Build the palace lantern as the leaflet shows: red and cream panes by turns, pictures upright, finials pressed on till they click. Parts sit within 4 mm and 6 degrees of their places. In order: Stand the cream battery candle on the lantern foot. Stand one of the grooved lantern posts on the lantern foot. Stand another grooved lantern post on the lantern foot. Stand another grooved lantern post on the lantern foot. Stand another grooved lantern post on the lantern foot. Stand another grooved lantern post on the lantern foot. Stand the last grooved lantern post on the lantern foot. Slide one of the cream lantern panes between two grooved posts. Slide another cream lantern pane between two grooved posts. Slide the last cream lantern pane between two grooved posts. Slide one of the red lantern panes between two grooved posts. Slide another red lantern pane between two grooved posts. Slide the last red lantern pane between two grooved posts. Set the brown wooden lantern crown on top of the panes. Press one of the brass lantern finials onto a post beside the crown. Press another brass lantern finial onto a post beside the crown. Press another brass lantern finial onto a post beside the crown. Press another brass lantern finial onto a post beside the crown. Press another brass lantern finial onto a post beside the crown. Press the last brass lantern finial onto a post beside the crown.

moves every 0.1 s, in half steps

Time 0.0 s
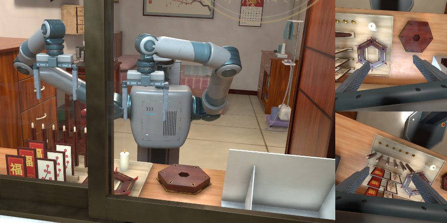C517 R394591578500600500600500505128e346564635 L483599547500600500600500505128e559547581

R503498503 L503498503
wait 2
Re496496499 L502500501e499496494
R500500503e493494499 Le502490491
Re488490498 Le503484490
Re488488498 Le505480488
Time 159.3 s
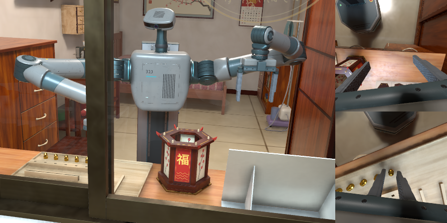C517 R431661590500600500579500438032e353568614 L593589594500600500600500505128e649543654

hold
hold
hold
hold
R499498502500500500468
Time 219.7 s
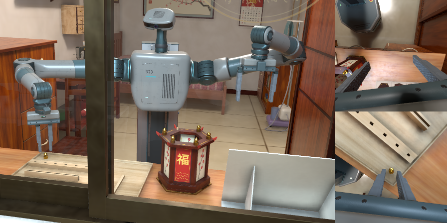C517 R372657599500600500407500463032e327579671 L593589594500600500600500505128e648543654

R500538503
R500528503
hold
hold
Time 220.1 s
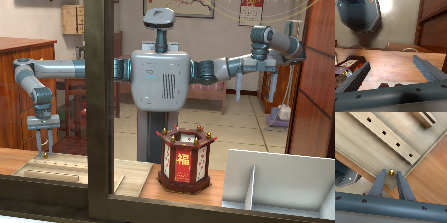C517 R371662599500600500407500463032e327579671 L593589594500600500600500505128e648543654

hold
hold
R502498501500500500468
hold
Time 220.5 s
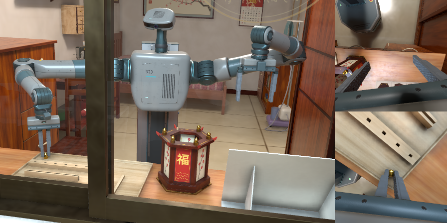C517 R371662599500600500407500463015e327579671 L593589594500600500600500505128e648543654

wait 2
R500496503
R500484503
R502468501
R513442500
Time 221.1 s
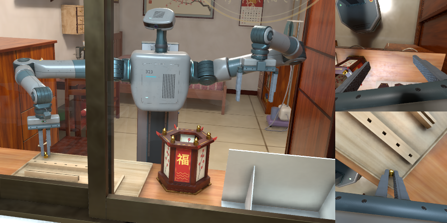C517 R372660599500600500407500463014e327579671 L593589594500600500600500505128e648543654

R531422497
R567416491
R605422486
R637430481e528438381
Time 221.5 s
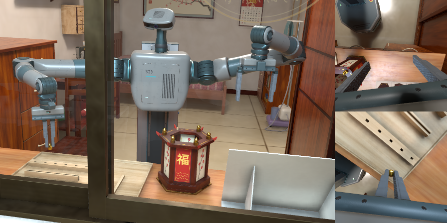C517 R379649598500600499407500463014e328576666 L593589594500600500600500505128e648543654

R657436479
R666438479
R670438480
R673440479
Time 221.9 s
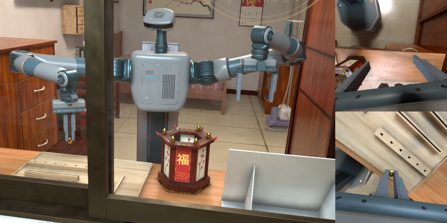C517 R403639594499600500407499463014e335565644 L593589594500600500600500505128e648544654

R676442479e600418341
R676442479e615416348
R676442479e626418357
R676442479e637420369
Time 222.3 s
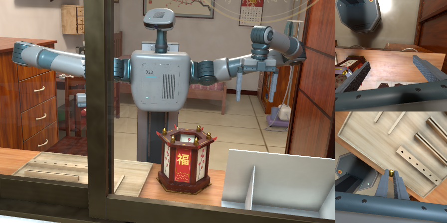C517 R429631591499600500407499463014e351552620 L593589594500600500600500505128e648544654

R674440478e646426380
R674440478e653430393
R674440478e659436405
R674442478e661444418
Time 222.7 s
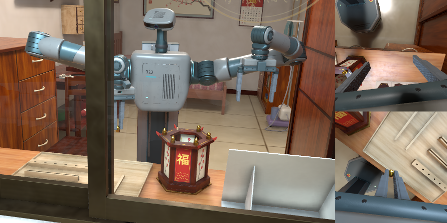C517 R456622587499600500407499463014e374540603 L593589594500600500600500505128e648544654

R674442478e662450429
R673442479e662454442
R671442478e664460452
R671442478e664466462
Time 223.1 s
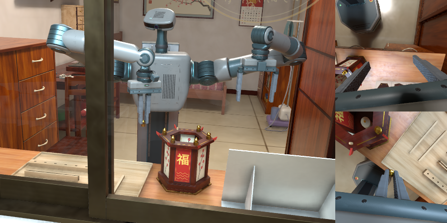C517 R482613583499600500407499463014e399532593 L593589594500600500600500505128e648544654

R668448478e662474470
R653458481e647484479
R629474485e626494485
R591494490e590504489
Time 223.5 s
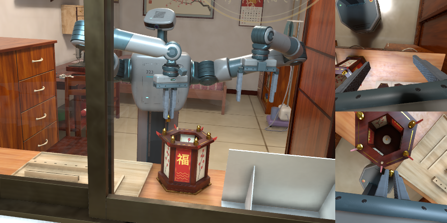C517 R507606580499600500407499463014e423528589 L593589594500600500600500505128e648543654

R556514495
R528522497
R510522498
R503516500
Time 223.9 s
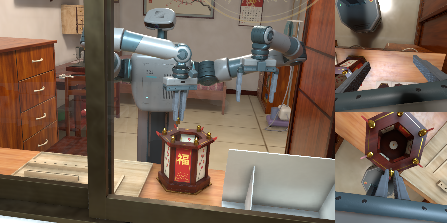C517 R514609579500600500407500463014e430530588 L593589594500600500600500505128e648543654

R499512502
R497508503
R497504503
hold
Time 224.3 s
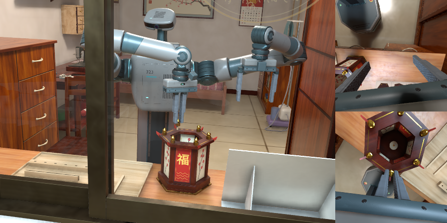C517 R514611579500600500407500463014e430531587 L593589594500600500600500505128e648543654

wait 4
R496498502
hold
hold
R495504503
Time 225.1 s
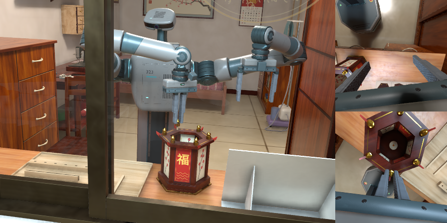C517 R514611579500600500407500463014e430531587 L593589594500600500600500505128e648543654

R496510505
R496516505
R497518503
R497522503
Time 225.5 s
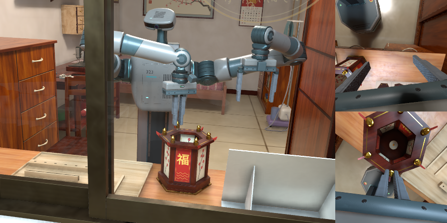C517 R514613579500600500407500463014e430532587 L593589594500600500600500505128e648543654

R497524500
R497524503
R499520502
R496522502
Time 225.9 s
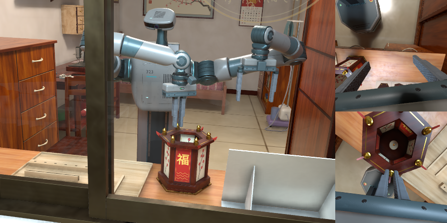C517 R514615579500600499407500463014e430533586 L593589594500600500600500505128e648543654

R497520500
R496512502
R496504502
R496498502
R496492502
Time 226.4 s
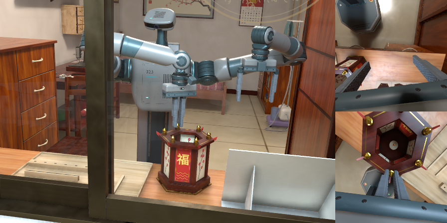C517 R514615579500600500407500463014e430533586 L593589594500600500600500505128e648544654

R496490502
hold
hold
hold
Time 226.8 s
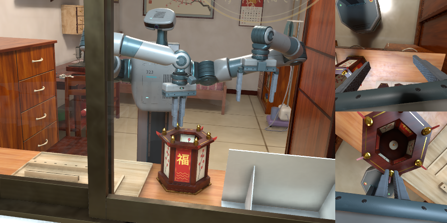C517 R514614579500600500407500463014e430533586 L593589594500600500600500505128e648543654

hold
R497498503500500500526
hold
R497486503
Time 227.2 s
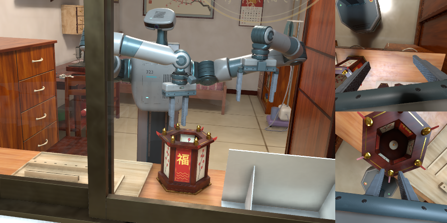C517 R514614579500600500407500463040e430533586 L593589594500600500600500505128e648543654

R497466503
R496430505
R488400511
R466380532
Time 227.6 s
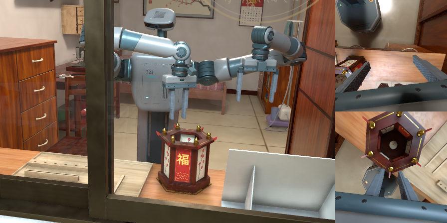C517 R513604579500600500407500463040e429529588 L593589594500600500600500505128e648543654

R441378552e443432544
R421392570
R415412578
R425436568
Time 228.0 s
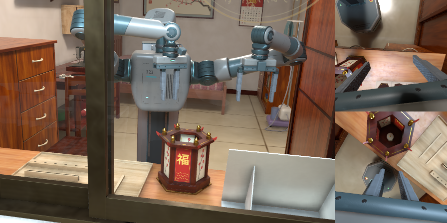C517 R503588589501600499407500463040e419519595 L593589594500600500600500505128e648543654

R444456552
R466476532
hold
hold
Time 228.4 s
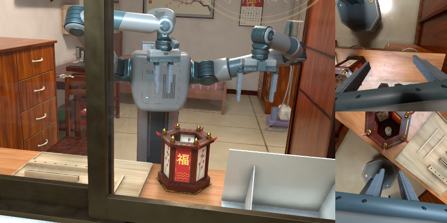C517 R497584594500600500407500463040e412516599 L593589594500600500600500505128e648544654

hold
hold
hold
hold
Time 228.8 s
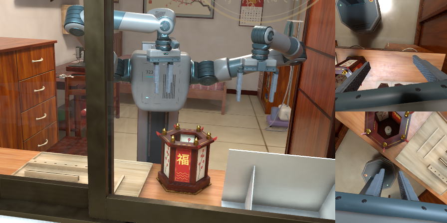C517 R497584594500600500407500463040e412516599 L593589594500600500600500505128e648544654

hold
hold
hold
hold
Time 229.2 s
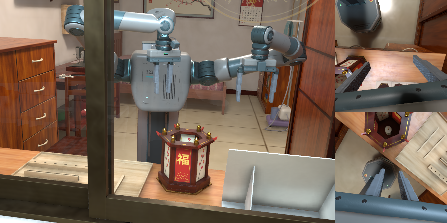C517 R497584594500600500407500463040e412516599 L593589594500600500600500505128e648544654

done
